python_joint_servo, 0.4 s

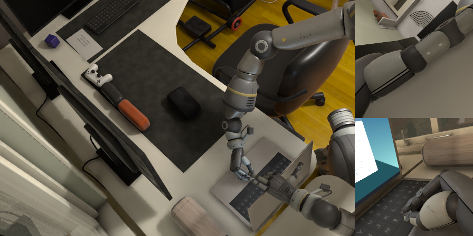R joints 102 16 -130 65 -151 -41 -78, 602 70 33, -57 62 -55, 67 73 13, 0, tips 12 35 104, 18 42 106, 3 41 105, -9 38 99, -17 40 90. L joints 20 45 -8 129 70 -29 -26, 574 143 186, 46 -45 -77, -55 54 -64, 0, tips 104 -16 34, 17 -27 80, 5 -28 80, -11 -93 101, -30 -101 75. Torso joints 139. Camera 686 521 1252, 11 -52 -85, -98 8 -18
right.servo_j([1.780, 0.277, -2.277, 1.135, -2.627, -0.713, -1.363])
right.gripper.move(0.000)
right.move_thumb(0.012, 0.035, 0.104)
right.move_index(0.018, 0.042, 0.106)
right.move_middle(0.003, 0.041, 0.105)
right.move_ring(-0.009, 0.038, 0.099)
right.move_little(-0.017, 0.040, 0.090)
left.servo_j([0.341, 0.780, -0.133, 2.244, 1.213, -0.510, -0.461])
left.gripper.move(0.000)
left.move_thumb(0.104, -0.016, 0.034)
left.move_index(0.017, -0.027, 0.080)
left.move_middle(0.005, -0.028, 0.080)
left.move_ring(-0.011, -0.093, 0.101)
left.move_little(-0.030, -0.101, 0.075)
torso.move(0.139)

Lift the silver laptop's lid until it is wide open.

right.servo_j([1.752, 0.229, -2.324, 0.887, -2.658, -0.885, -1.274])
right.move_thumb(0.013, 0.039, 0.103)
right.move_index(0.018, 0.040, 0.105)
right.move_ring(-0.010, 0.042, 0.102)
right.move_little(-0.023, 0.044, 0.092)
left.servo_j([0.524, 0.677, -0.234, 2.156, 1.108, -0.588, -0.399])
left.move_index(0.017, -0.026, 0.079)
left.move_middle(0.005, -0.028, 0.081)
left.move_ring(-0.011, -0.094, 0.101)
torso.move(0.137)
